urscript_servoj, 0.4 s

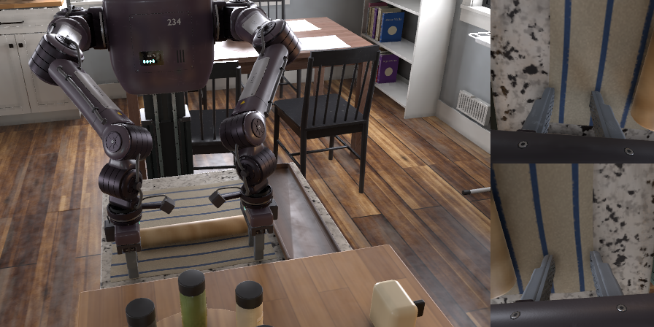R joints 94 7 -127 49 -63 26 47, 629 -130 18, 0 0 -100, 100 0 0, 40. L joints 94 8 -127 49 -63 26 47, 628 140 18, 0 0 -100, -100 0 0, 40. Torso joints 757. Base. Camera 1536 -77 727, -86 19 -47, 22 98 -1
servoj([1.6334, 0.1169, -2.2148, 0.8475, -1.0968, 0.4541, 0.8249]) # right
rq_move(163) # right
servoj([1.6375, 0.1403, -2.2170, 0.8634, -1.0952, 0.4484, 0.8175]) # left
rq_move(161) # left
set_torso([0.757])
set_base([0.000, 0.000, 0.0000])

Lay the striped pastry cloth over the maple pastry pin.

servoj([1.6237, 0.1224, -2.2148, 0.8497, -1.0889, 0.4459, 0.8244]) # right
servoj([1.6248, 0.1315, -2.2200, 0.8478, -1.0892, 0.4486, 0.8162]) # left
set_base([0.000, 0.000, -0.0002])
